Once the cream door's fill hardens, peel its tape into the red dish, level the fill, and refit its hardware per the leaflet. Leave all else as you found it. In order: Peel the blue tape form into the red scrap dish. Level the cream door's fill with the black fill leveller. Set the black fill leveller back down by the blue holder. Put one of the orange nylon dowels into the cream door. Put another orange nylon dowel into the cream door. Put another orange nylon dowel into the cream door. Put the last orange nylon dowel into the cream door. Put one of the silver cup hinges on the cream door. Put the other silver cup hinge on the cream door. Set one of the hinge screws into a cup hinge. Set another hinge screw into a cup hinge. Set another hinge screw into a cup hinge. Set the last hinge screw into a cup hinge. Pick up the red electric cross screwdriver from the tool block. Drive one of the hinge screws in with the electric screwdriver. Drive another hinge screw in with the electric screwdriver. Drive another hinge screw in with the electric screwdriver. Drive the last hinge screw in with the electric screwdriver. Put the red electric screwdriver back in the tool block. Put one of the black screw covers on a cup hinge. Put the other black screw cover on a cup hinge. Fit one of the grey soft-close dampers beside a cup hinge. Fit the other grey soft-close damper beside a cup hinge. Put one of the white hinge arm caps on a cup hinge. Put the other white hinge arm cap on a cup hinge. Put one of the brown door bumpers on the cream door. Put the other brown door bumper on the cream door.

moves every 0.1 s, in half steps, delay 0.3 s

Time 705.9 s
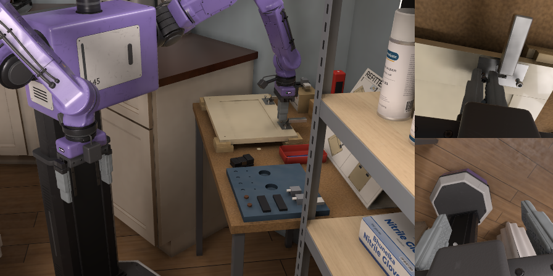C526 R439641479500600500433500425094e384523484 L570675654499600500516500401008e535550624

L499508499500500500500
hold
L500508500
hold
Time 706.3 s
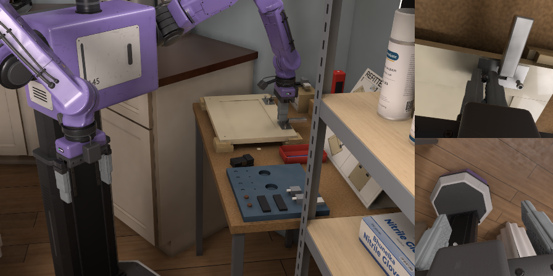C526 R439642479500600500433500425094e384523484 L569676654500600500516500401008e535551625

hold
L500498500
L501490501
L501488501
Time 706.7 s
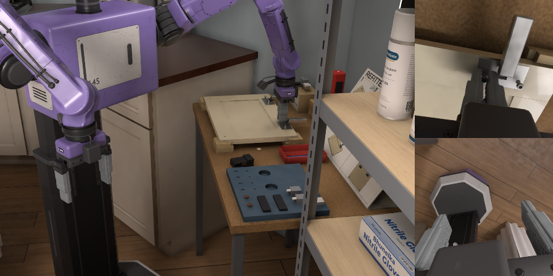C526 R439642479500600500433500425094e384523484 L569676654500600500516500401008e535551625

hold
hold
hold
hold
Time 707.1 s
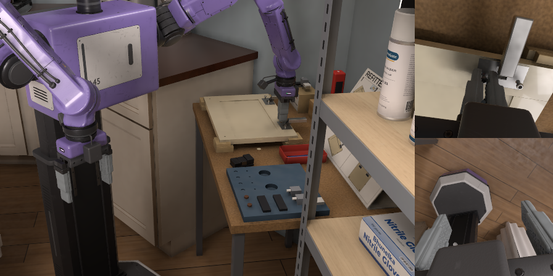C526 R439641479500600500433500425094e384523484 L570675654500600500516500401008e534549624

hold
L499500499
L497502497500502500500
L497504497
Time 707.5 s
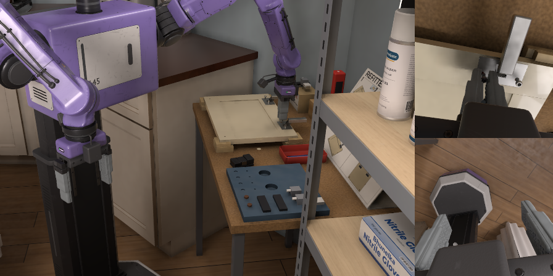C526 R439641479500600500433500425094e384523484 L570674654500600500516500401008e534549624

L499508499
L499510499
L500510500
L500510500
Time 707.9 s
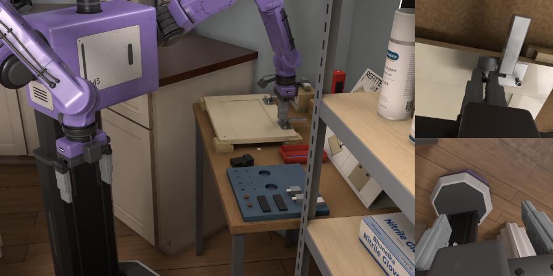C526 R439641479500600500433500425094e384523484 L569675654500600500515500401008e534549624

L500508500
hold
hold
hold
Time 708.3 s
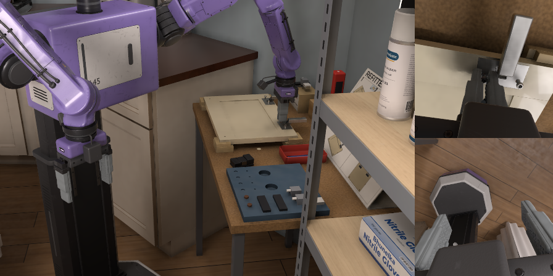C526 R439641479500600500433500425094e384523484 L569676654500600500515500401008e534550625

L499498499
L496490499
L496488499
hold
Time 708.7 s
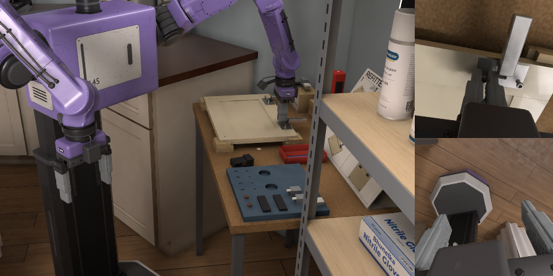C526 R439642479500600500433500425094e384523484 L569676654500600500515500401008e534550625

hold
L499496499
hold
hold
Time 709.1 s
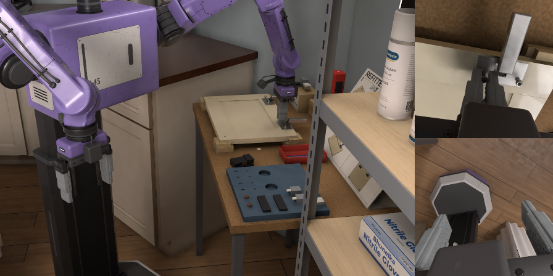C526 R439641479500600500433500425094e384523484 L569674654500600500515500401008e534549624

L500500503
L500500506500498500500
hold
hold
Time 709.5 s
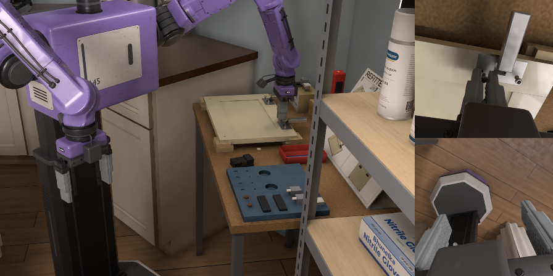C526 R439641479500600500433500425094e384523484 L569674653500600500515500401008e534549624

hold
hold
L499502501
L497502500499502499500
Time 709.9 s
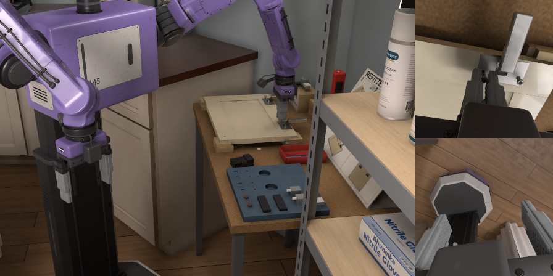C526 R439641479500600500433500425094e384523484 L569674654500600500516500401008e534549624

L497504500
L499508501
L499510501
L500510500
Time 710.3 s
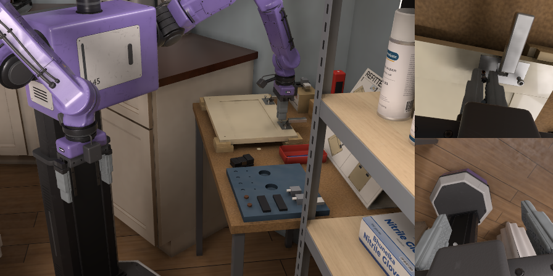C526 R439641479500600500433500425094e384523484 L569674654500600500516500401008e534549625

L500508500
L500508500
L500506500
hold
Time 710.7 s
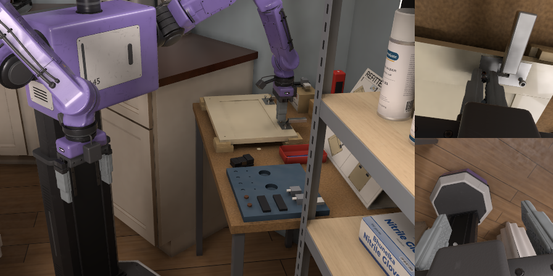C526 R439641479500600500433500425094e384523484 L569676654500600499515499401008e534550626

hold
hold
L500500500500500500510
L499500501500500500507
